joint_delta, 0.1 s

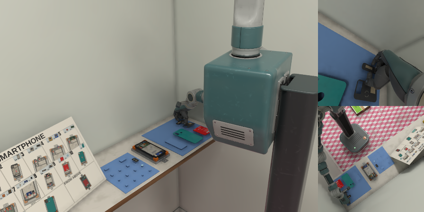R joints 25 43 -13 48 47 -39 -2, 573 -536 852, 0 0 -100, 95 -32 0, 13, tips 17 27 106, 18 67 107, 6 43 74, -10 40 66, -22 39 60. Torso joints 860. Base. Camera -190 711 1630, 54 -74 -41, -82 -57 -5

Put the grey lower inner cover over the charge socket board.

R500500500500500500500501t500500500i500500500m500500500l500500500 B500500500
